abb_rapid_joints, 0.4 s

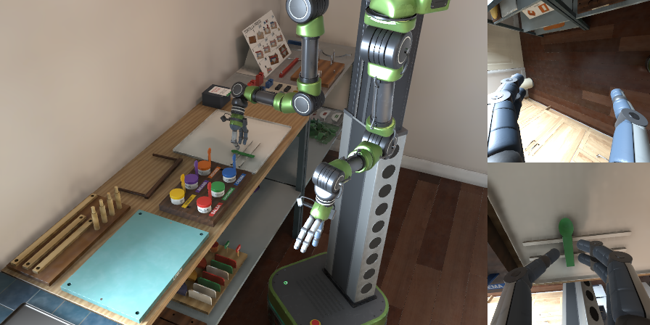R joints 64 -11 96 37 -98 80, 250 -436 64, -8 6 -100, -78 -62 2, 26, tips 0 -22 145, 12 20 147, -12 21 146. L joints 26 -17 121 5 -109 6, 385 358 178, 50 24 -83, -69 -46 -55, 126, tips 0 75 145, 12 -74 147, -12 -74 147. Torso joints 828. Base. Camera 1089 1359 1305, -36 -75 -56, -90 43 0
T_ROB_R: MoveAbsJ [64.4,-11.2,96.4,36.8,-98.3,80.4], vmax, fine, tool0;
T_ROB_R: g_MoveTo 25.9;
T_ROB_R: Set_thumb [0.0,-22.3,145.5];
T_ROB_R: Set_index [11.5,20.4,146.8];
T_ROB_R: Set_middle [-11.5,21.1,146.4];
T_ROB_L: MoveAbsJ [25.9,-17.1,120.5,4.8,-109.3,6.4], vmax, fine, tool0;
T_ROB_L: g_MoveTo 126.1;
T_ROB_L: Set_thumb [0.0,75.2,145.4];
T_ROB_L: Set_index [11.5,-74.1,146.5];
T_ROB_L: Set_middle [-11.5,-74.1,146.5];
Set_torso [827.7];
Set_base [0.0,0.0,0.0];

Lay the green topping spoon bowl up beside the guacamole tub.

T_ROB_R: MoveAbsJ [64.5,-11.0,93.9,36.6,-96.5,78.5], vmax, fine, tool0;
T_ROB_R: g_MoveTo 25.8;
T_ROB_R: Set_thumb [0.0,-21.6,145.5];
T_ROB_R: Set_index [11.5,20.9,146.5];
T_ROB_R: Set_middle [-11.5,20.5,146.3];
Set_base [0.1,0.1,0.0];
